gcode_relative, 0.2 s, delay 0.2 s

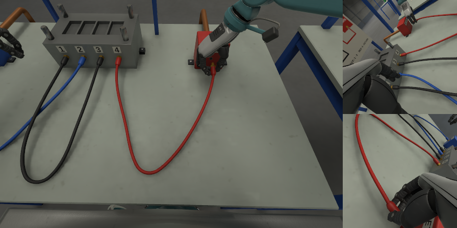R 553 -120 58, 7 -22 -97, -8 97 -23, 11, tips 17 32 125, 24 59 125, 6 56 125. L 450 420 165, 0 0 -100, -65 76 0, 96, tips 15 12 123, 21 -104 125, 4 -107 125. Base. Head 1 59. Camera 168 1 419, 51 1 -86, 2 -100 0

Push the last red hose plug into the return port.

T1 G91 G1 X2.3 Y0.3 Z0.0 A0.0 B0.0 C0.0 S0.0
